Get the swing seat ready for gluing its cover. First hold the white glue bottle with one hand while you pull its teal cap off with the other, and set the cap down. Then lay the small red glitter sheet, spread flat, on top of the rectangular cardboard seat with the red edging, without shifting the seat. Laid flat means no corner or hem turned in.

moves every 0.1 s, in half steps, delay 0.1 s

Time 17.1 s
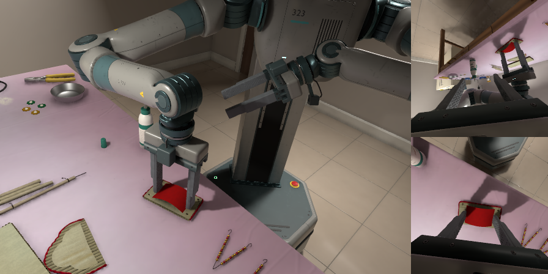C536 R492633371500600500587500451081e436576435 L520592415413550495505500400084e651557375

hold
hold
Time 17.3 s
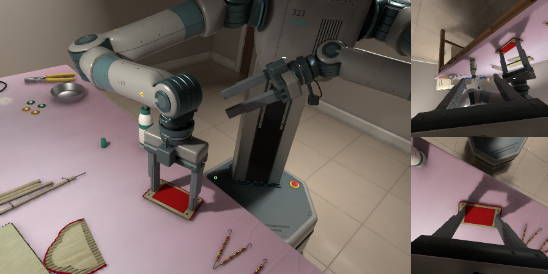C536 R492633371500600500587500451094e436576435 L520592415413550495505500400084e651557375

hold
R501478503
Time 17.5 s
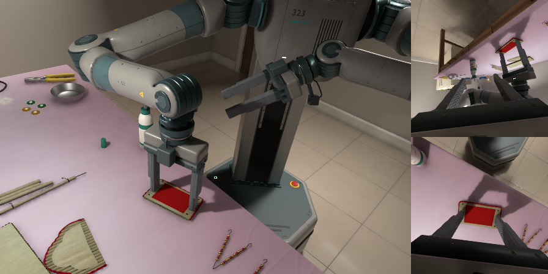C536 R492633371500600500588500452094e436576435 L520592415413550495505500400084e651557375

R501458503
R502430501
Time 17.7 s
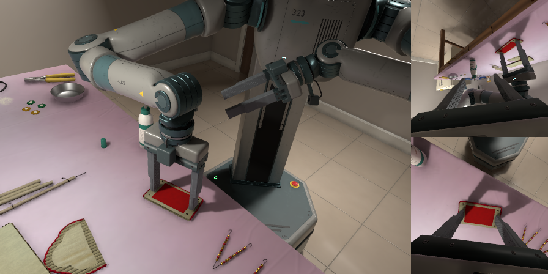C536 R492632371500600500588500452094e436576434 L520592415413550495505500400084e651557375

R504412502e498462484
R504394502e496438480
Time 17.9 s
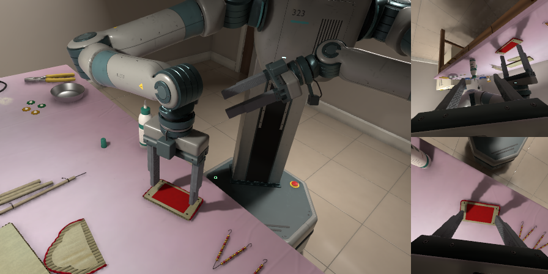C536 R492626371500600500588500452094e436574434 L520592415413550495505500400084e651557375

R503384503e493420481
R501394503e494420484
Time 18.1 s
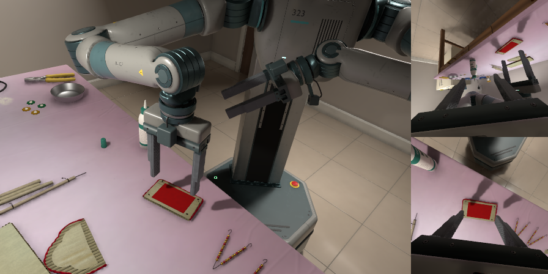C536 R492618371500600499588500452094e436570433 L520592415413550495505500400084e651557375

R501416503e497438488
R501448503
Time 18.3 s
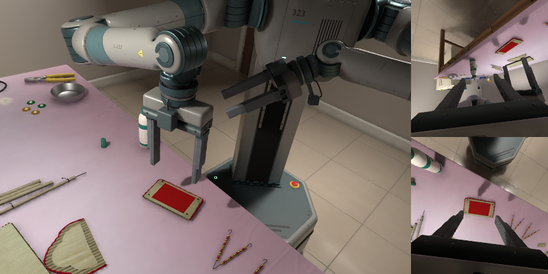C536 R492610371500600499588500452094e435563431 L520592415413550495505500400084e651557375

R501472503
hold
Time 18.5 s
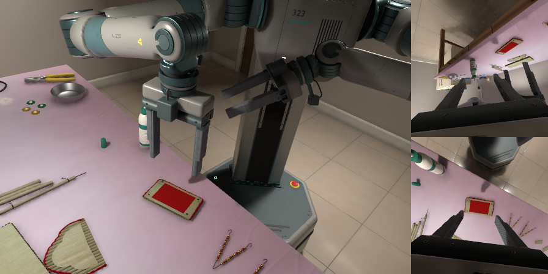C536 R492606371500600499588500452094e435559431 L520592415413550495505500400084e651557375

hold
hold
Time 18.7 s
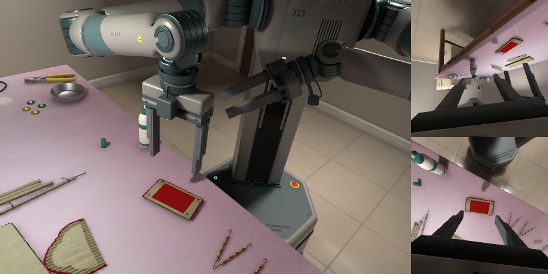C536 R492605371500600500588500452094e435559431 L520592415413550495505500400084e651557375

hold
hold
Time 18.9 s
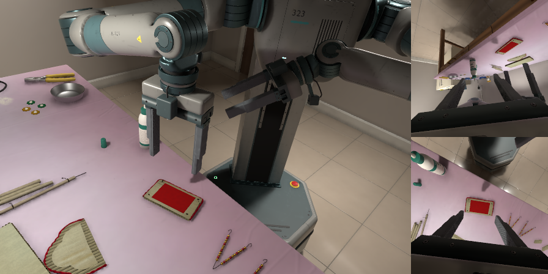C536 R492605372500600500588500452094e435559431 L520592415413550495505500400084e651557375

hold
hold
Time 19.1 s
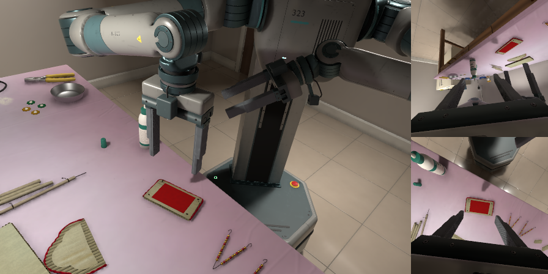C536 R492605371500600500588500452094e435559431 L520592415413550495505500400084e651557375

hold
hold
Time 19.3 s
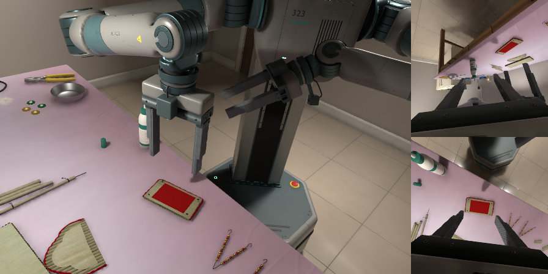C536 R492605371500600500588500452094e435559431 L520592415413550495505500400084e651557375

done
